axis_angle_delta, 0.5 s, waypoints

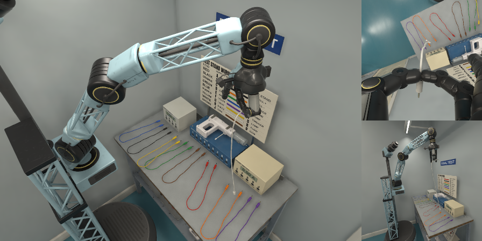R 508 -567 775, 3 -1 -100, 45 89 0, 0, tips 0 -13 158, 30 95 176, 0 7 160, -30 94 176. Camera -34 -910 1326, 45 56 -69, 76 -65 -4

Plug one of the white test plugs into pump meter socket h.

position: 0.0 -2.2 -4.7; rotation: 0.18 0.45 -0.87 3.8; thumb: 0.0 0.7 -0.5; index: 0.0 0.0 0.0; middle: 0.0 -1.3 -0.8; ring: 0.0 0.1 0.0
